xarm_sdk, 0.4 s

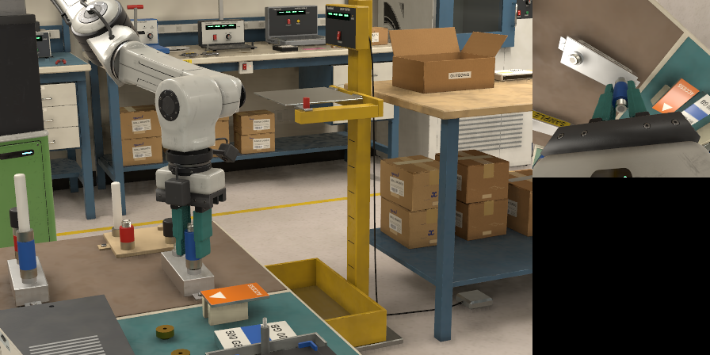R 1001 -86 930, 0 0 -100, 90 44 0, 24. Base. Camera 2048 -702 1345, -79 57 -25, 59 81 -2
arm.set_servo_cartesian([1000.6, -85.9, 929.6, -179.9, 0.0, 116.3])
arm.set_gripper_position(217)
base.move(0.0, 0.0, 0.0)

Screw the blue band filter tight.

arm.set_servo_cartesian([1000.9, -85.6, 929.4, -179.9, 0.0, 63.5])
arm.set_gripper_position(0)
